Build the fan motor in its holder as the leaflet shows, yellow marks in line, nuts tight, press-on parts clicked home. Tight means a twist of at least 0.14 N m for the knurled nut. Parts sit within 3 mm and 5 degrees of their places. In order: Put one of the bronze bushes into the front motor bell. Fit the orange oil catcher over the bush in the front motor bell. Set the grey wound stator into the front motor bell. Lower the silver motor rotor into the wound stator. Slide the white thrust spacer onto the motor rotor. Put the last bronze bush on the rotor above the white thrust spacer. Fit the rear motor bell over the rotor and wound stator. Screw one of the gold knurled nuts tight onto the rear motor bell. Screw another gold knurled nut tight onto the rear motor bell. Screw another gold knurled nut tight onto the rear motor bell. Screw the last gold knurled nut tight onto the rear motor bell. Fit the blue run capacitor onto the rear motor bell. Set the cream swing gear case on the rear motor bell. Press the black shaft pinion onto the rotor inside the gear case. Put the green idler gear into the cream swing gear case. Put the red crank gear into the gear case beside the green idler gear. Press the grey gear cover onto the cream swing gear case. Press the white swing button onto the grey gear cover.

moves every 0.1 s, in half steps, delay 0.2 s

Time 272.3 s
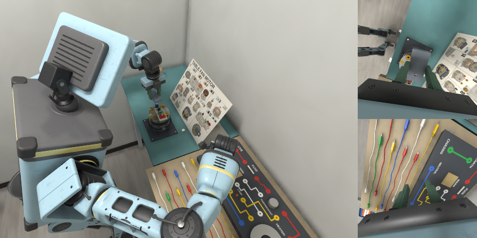C548 R542698348500600500548500588042e507637279 L476689448500600500585500552040e417642491

L515514468500514500500
L504502492
hold
hold
L500500500
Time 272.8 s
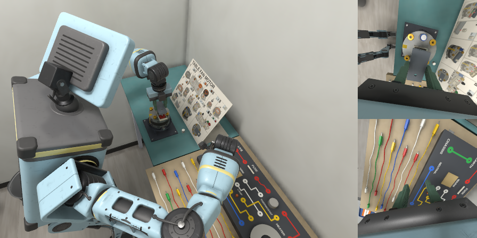C548 R542698348500600500548500588042e507636279 L482691437500600500592500539040e423642486

hold
L500506500
L500518500498500501500
L502524499
L502518499
L500512500
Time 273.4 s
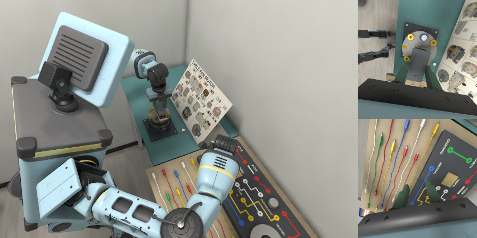C548 R542698348500600500548500588042e507636279 L482694437500600499592500539040e423644486

L500510500
L500508500
L500504500
hold
hold
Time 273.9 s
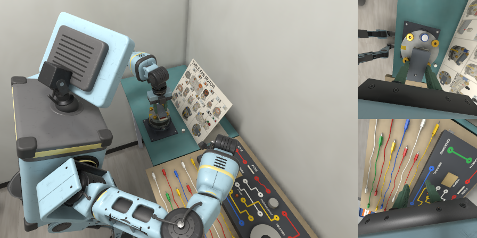C548 R542698348500600500548500588042e507636279 L482697437500600500592500539040e423646487

L500506500
L502510499
L502514499
L500514500
L500514500
L500518500
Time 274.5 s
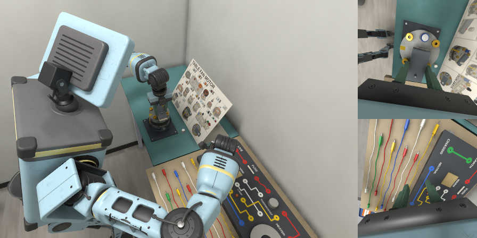C548 R542698348500600500548500588042e507636279 L482699436500600500592500539040e424647487

L500522500
L500526500
hold
hold
L500518500
L500510500
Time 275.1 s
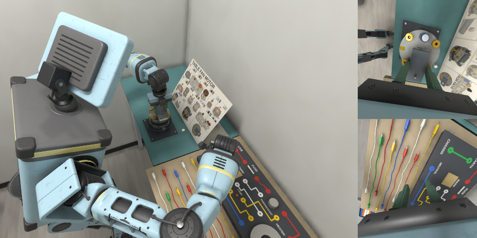C548 R542698348500600500548500588042e507636279 L482700436500600500592500539040e424647486

L500500500
L500494500
L500492500
hold
hold
